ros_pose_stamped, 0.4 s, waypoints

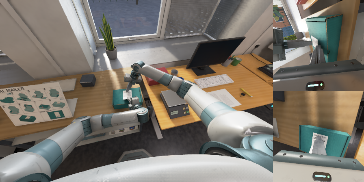R 655 -11 101, 1 37 -93, -2 -93 -37, 0. L 567 -16 97, 82 26 -51, -53 1 -85, 0. Base. Head -9 52. Camera 131 -12 756, 61 -9 -79, -15 -99 0
right_pose: {position: {x: 0.6546, y: -0.0107, z: 0.1010}, orientation: {x: -0.982, y: 0.011, z: -0.001, w: 0.190}}
right_gripper: {position: 0.0000}
left_pose: {position: {x: 0.5667, y: -0.0162, z: 0.0969}, orientation: {x: -0.653, y: 0.573, z: -0.259, w: 0.423}}
left_gripper: {position: 0.0003}
base: {forward: 0.0000, left: 0.0000, turn_left: 0.000}
head: {pan: -0.150, tilt: 0.907}

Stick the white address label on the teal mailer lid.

right_pose: {position: {x: 0.6530, y: -0.0098, z: 0.0871}, orientation: {x: -0.982, y: 0.011, z: -0.002, w: 0.190}}
left_pose: {position: {x: 0.5654, y: -0.0165, z: 0.0950}, orientation: {x: -0.654, y: 0.573, z: -0.257, w: 0.423}}
left_gripper: {position: 0.0000}
